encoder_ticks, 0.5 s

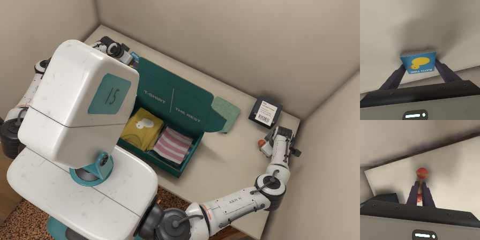R joints 81 42 -110 47 96 -53 -63, 629 -463 20, 25 -9 -97, -90 34 -26, 13. L joints 68 33 -83 43 83 -41 -3, 720 331 19, 52 -12 -85, 22 98 0, 99. Torso joints 403. Base. Camera -55 -230 1179, 46 14 -88, 48 -87 11
2972,2531,800,2585,3138,1444,1334,13,2821,2425,1105,2543,2989,1579,2012,99,403,0,0,2048

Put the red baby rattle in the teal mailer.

3041,2578,796,2685,3110,1373,1378,8,2883,2488,1069,2657,2979,1506,2088,94,404,0,0,2048
